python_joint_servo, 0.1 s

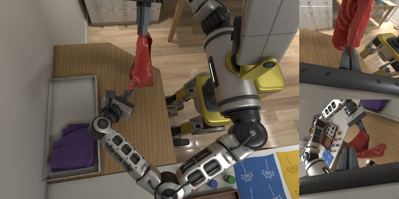R joints 112 48 -64 103 -51 86 -148, 358 -88 1307, 6 65 -76, 66 -60 -46, 2. L joints 71 32 -70 85 134 -80 -75, 404 5 1068, -48 -75 -45, -85 53 1, 2. Torso joints 448. Base. Camera 397 251 1688, -11 -31 -94, -99 8 8
right.servo_j([1.954, 0.831, -1.115, 1.801, -0.883, 1.498, -2.585])
right.gripper.move(0.002)
left.servo_j([1.247, 0.559, -1.214, 1.478, 2.340, -1.391, -1.300])
left.gripper.move(0.002)
torso.move(0.448)
base.move(0.000, 0.000, 0.000)

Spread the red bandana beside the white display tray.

right.servo_j([1.936, 0.846, -1.114, 1.774, -0.889, 1.506, -2.617])
right.gripper.move(0.000)
left.servo_j([1.297, 0.634, -1.237, 1.540, 2.329, -1.344, -1.242])
left.gripper.move(0.000)
torso.move(0.447)
